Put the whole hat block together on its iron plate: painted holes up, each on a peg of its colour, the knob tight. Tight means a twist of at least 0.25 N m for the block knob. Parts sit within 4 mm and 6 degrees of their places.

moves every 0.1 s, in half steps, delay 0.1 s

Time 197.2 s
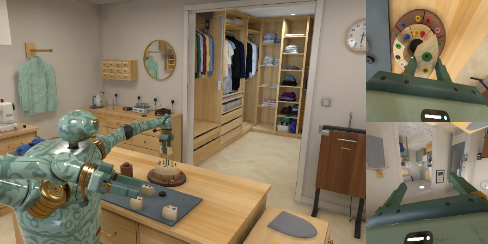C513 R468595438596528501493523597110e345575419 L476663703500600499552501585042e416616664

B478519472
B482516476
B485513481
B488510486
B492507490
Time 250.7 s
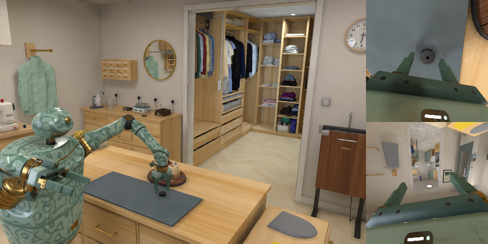C513 R428595441595528489504522597110e304574438 L472696625499600500583501556063e421600657

L498518500
L500508500
hold
hold
L498498500500500500463
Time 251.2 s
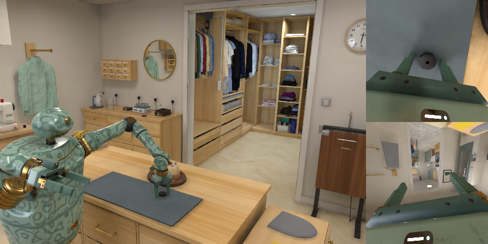C513 R428595441595528489504522597110e304574438 L472701625500600500583500556063e423603656

hold
hold
L500500500
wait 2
L499476506500496500500
L500452514500490500500
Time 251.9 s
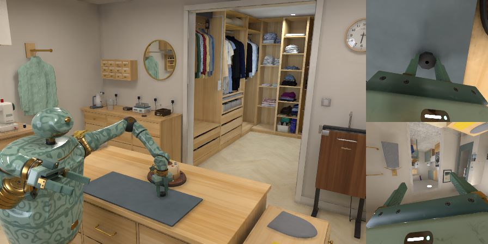C513 R428595441595528489504522597110e304574438 L472701625500600500583500556038e423602656

L499436540500476500500
L500432566500460500500
L502432587500446500500
L503434597502440500500
L503436601502438502500e457496525
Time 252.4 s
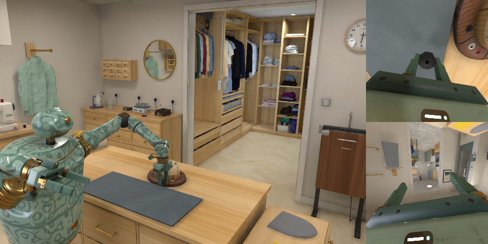C513 R428595441595528489504522597110e304574438 L473685639501600499563500578038e412597663

L502440603502436502500e465502520
L502446607502434500500e472500515
L502450609502432500500
L503454611502432500500
L504460607502434500500
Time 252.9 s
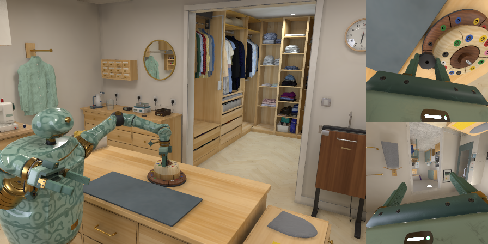C513 R428595441595528489504522597110e304574438 L474669667500600499507501600038e403597668

L503474597502440500500
L503490583502448500500
L501508559502464500500
L502520532502480500500
L500516514
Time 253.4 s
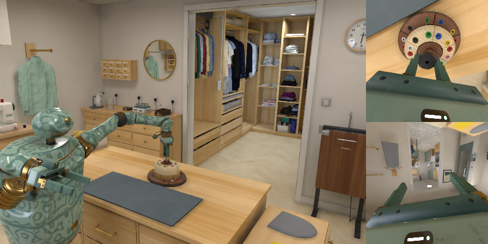C513 R428595441595528489504522597110e304574438 L475665690500600500458500591038e407598667

L500504504500498498500
hold
hold
hold
L498500498
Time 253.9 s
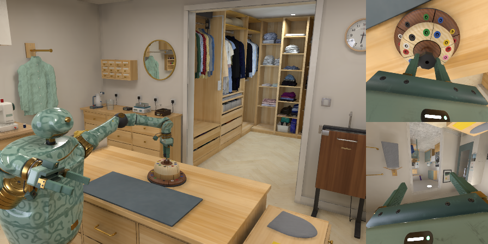C513 R428595441595528489504522597110e304574438 L475667692500600500455500589038e407599667

L496502498
L494504497
L496504498
L500504502
L504504504
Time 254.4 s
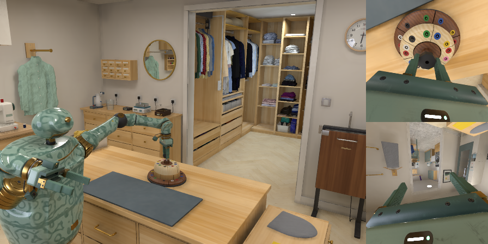C513 R428595441595528489504522597110e304574438 L474668691500600500455500589038e406600667

L504504502
L504504500
L502504502
L502504502
L502504502
